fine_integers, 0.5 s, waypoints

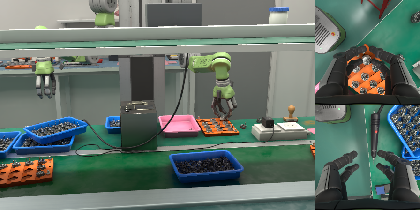R 433 -443 157, 0 1 -100, 100 -7 0, 47, tips 18 -31 146, 18 31 146, -18 31 146, -18 -31 146. L 472 363 41, -14 15 -98, 70 72 1, 5, tips 18 11 145, 18 -10 144, -18 -19 146, -18 17 146. Base. Camera 1971 -67 525, -96 7 -27, 8 100 -1
43342,-44342,15690,-22904,-21316,-123,4654,1833,-3112,14643,1842,3143,14625,-1842,3102,14623,-1842,-3075,14634,47198,36308,4107,-11067,-27398,-1239,502,1842,1105,14464,1842,-997,14376,-1842,-1917,14603,-1842,1695,14647,0,0,0

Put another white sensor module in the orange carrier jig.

43334,-44327,15704,-22902,-21316,-136,4685,1833,-3172,14650,1842,3187,14624,-1842,3120,14607,-1842,-3154,14648,47221,36318,3757,-11040,-27632,-982,463,1842,1141,14466,1842,-1051,14444,-1842,-1072,14427,-1842,880,14415,3,1,-1
